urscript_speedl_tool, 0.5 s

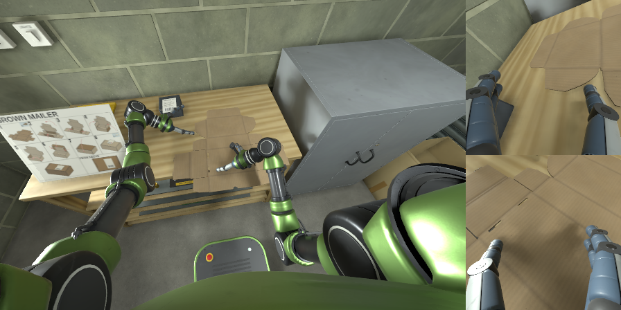R -17 658 411, -49 72 50, 63 -11 77, 126, tips 0 -75 145, 12 74 147, -12 74 147. L -246 622 626, 68 42 60, 39 48 -78, 126, tips 0 75 145, 12 -74 147, -12 -74 147. Base. Head -10 57. Camera 694, 0 84 55, 100 0 0

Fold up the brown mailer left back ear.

speedl(in_tool([-0.009, -0.007, -0.001, -0.19, 0.29, -0.18]), a=5) # right
rq_move(0) # right
set_thumb([0.000, 0.000, 0.000]) # right
set_index([0.000, 0.000, 0.000]) # right
set_middle([0.000, 0.000, 0.000]) # right
speedl(in_tool([0.001, -0.002, 0.012, -0.06, 0.11, -0.01]), a=5) # left
rq_move(0) # left
set_thumb([0.000, 0.000, 0.000]) # left
set_index([0.000, 0.000, 0.000]) # left
set_middle([0.000, 0.000, 0.000]) # left
set_base([0.000, 0.000, 0.000])
set_head([0.00, 0.00])
